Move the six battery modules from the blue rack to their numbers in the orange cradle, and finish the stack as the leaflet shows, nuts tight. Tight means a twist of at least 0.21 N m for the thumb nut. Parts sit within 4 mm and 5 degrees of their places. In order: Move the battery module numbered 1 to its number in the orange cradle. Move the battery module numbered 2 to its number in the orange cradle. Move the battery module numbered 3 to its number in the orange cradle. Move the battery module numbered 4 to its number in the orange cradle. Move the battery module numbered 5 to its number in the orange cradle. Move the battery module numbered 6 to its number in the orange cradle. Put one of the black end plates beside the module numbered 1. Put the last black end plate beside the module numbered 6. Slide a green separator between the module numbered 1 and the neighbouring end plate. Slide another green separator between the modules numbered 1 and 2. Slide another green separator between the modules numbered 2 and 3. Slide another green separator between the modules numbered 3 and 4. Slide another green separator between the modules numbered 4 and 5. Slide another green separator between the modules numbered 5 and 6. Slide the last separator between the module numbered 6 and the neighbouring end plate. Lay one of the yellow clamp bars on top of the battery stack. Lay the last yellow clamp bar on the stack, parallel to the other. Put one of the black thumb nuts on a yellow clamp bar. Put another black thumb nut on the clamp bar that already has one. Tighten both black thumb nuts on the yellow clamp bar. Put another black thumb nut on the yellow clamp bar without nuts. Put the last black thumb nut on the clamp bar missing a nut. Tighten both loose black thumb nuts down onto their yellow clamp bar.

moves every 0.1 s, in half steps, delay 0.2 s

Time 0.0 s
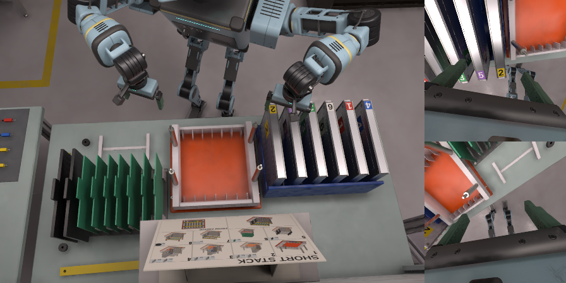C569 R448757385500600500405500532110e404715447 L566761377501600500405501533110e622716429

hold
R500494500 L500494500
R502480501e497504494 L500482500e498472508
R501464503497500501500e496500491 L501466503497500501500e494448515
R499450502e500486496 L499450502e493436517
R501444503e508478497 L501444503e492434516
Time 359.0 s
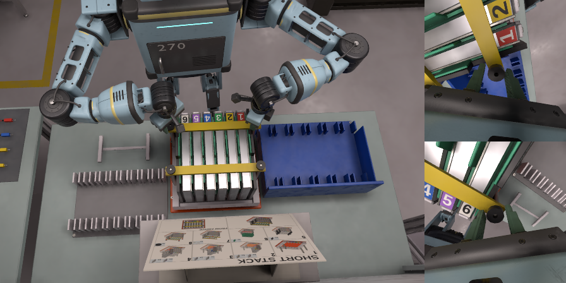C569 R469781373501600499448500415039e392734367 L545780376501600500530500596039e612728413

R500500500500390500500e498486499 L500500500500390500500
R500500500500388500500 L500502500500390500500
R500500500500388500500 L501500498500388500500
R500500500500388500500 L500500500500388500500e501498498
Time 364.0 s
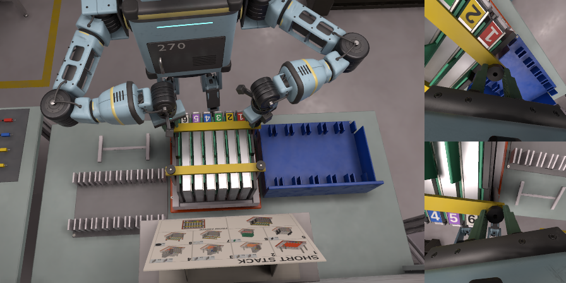C569 R469781372501600500402501482031e392736368 L545780377502600501591498541029e612727413

R500500500500610500500 L496502495499612502500
R500500500500610500500e501506503 L496502495499612502500
R500500500500610500500 L496502495499612502500
R502500501500586500500 L496502495499586502500
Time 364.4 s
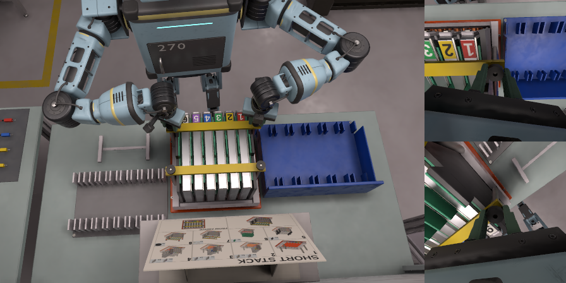C569 R469781372502600500419502559031e392739368 L545780377502600500592498461029e612726413

R502500501500542500500 L496500495499544502500
R502500501500510500500
hold
hold
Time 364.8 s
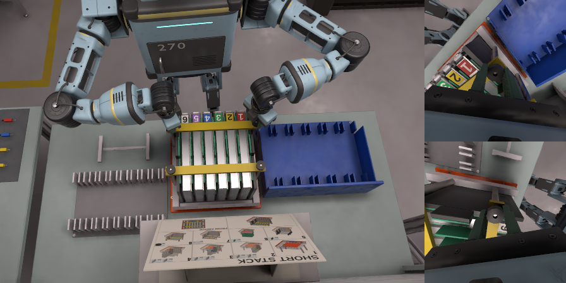C569 R469781372502600499457501590031e392740368 L545780377502600500563499422029e612726413

R500500500500498500510 L496500495499502502510
R502500501500498500508
R500500500
hold
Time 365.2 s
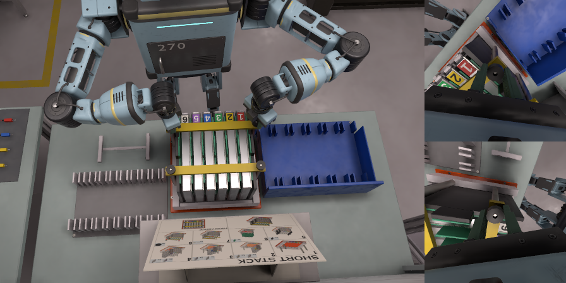C569 R469781372502600499457501590041e393740368 L545780376501600500562499422039e612726413

R500500500500476500500 L502500501500474500500
R500500500500432500500 L500500500500432500500
R500500500500402500500 L500502500500402500500e499500497
R498500499500392500500 L500502500500392500500
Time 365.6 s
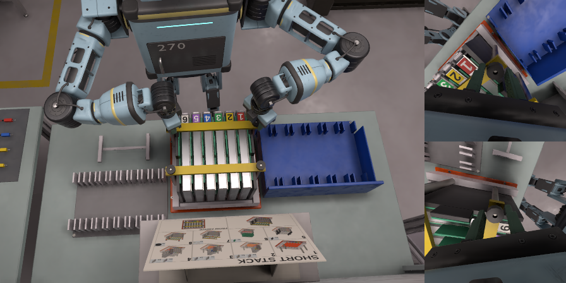C569 R469781373502600499445502583039e393739368 L545780376501600500573499431039e612727413

R498500499500390500500e496484498 L500500500500388500500
R500500500500390500500 L500498500500390500500
R500500500500390500500 L500500500500390500500
R500502500500390500500 L500502500500388500500
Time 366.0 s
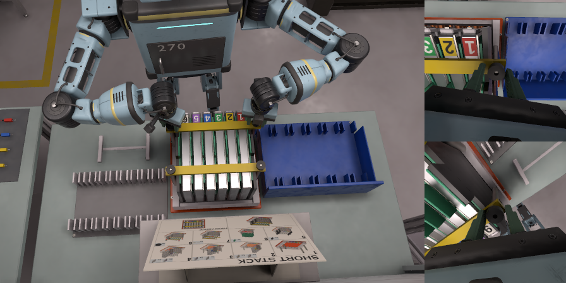C569 R469781372502600499402502519039e392736368 L545780376501600500600499504039e612727413

R500500500500392500500 L500500500500390500500e500498500
R500500500500388500500 L500500500500390500500
R500500500500390500500e499484497 L500500500500390500500
R500500500500390500500 L500500500500390500500
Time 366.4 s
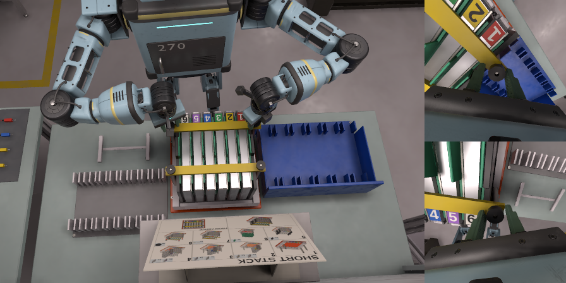C569 R469781372502600499419501441039e392735368 L545781376501600500565499576039e612727413

R500500500499390502500 L500500500500390500500
R500500500499390502500 L500500500500390500500e500498500
R500500500500390500500 L500500500500390500500
R500500500500390500500 L500500500500390500500
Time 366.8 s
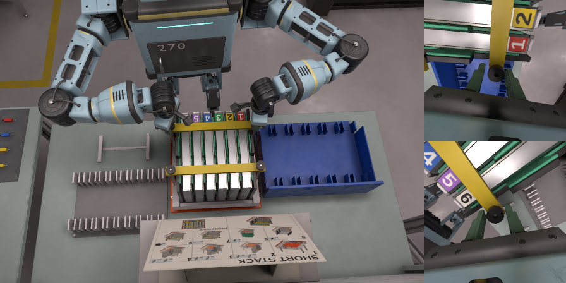C569 R469781373501600499488499401039e392733367 L545781376501600500489500599039e612728413

R498500499500392500500 L500500500500390500500
R500500500500392500500e498486499 L500500500500390500500
R500500500500390500500 L500500500500390500500
R500500500500388500500 L500500500500390500500e500498500
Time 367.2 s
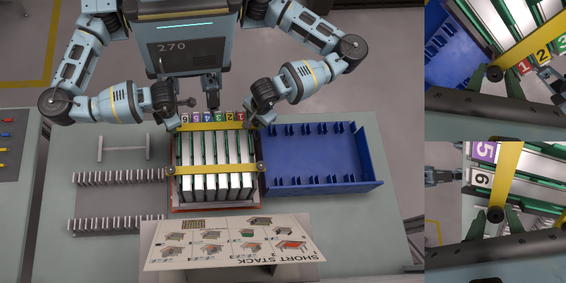C569 R469781372502600499564498423039e391731367 L545780376501600500420501560039e612729413

R500500500500390500500 L500500500500390500500
R500498500500392500500 L500500500500390500500
R500500500500392500500 L500500500500390500500
R500500500500390500500e500490500 L500500500500390500500e500500500
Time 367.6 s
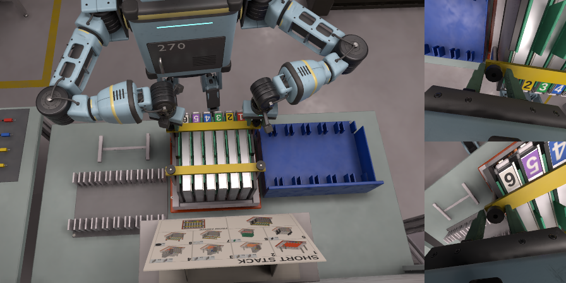C569 R469781372502600499600498495039e391729367 L545780376501600500402501481039e612730413

R500500500500390500500 L500500500500392500500
R500500500500390500500 L500500500500390500500
R500502500500390500500 L500502500500388500500
R501500498500390500500e498490499 L500500500498390499500e500500500
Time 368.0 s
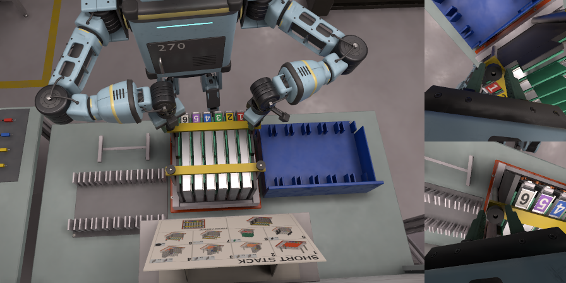C569 R469781373502600499572499570039e391728367 L545780376501600500446501416039e612730413

R500500500500414500500 L500500500500414500500
R500498500500460500500 L500500500500460500500
R500500500500488500500 L500500500500488500500
hold
